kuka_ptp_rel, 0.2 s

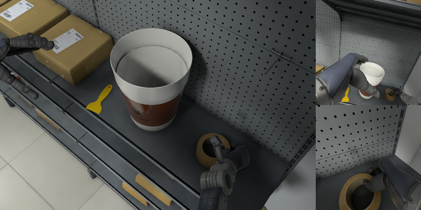R joints 27 58 -82 48 26 -24 100, 744 -157 35, 41 55 -72, 80 -59 1, 11, tips 15 33 125, 21 59 126, 4 59 125, -13 55 122, -28 53 109. L joints 62 66 -25 138 65 -89 81, 413 191 466, 56 -64 -52, -83 -43 -36, 96, tips 15 12 123, 21 -106 124, 4 -106 125, -13 -107 122, -28 -104 102. Torso joints 789. Camera 229 -292 972, 44 37 -82, 64 -77 0

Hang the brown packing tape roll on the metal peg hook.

R: PTP_REL {A1 -0.01, A2 -0.01, A3 0.03, A4 0.03, A5 -0.06, A6 -0.05, A7 0.04}
R: GRIP(0.0)
R: SET_thumb({thumb_x -0.1, thumb_y -0.9, thumb_z 1.0})
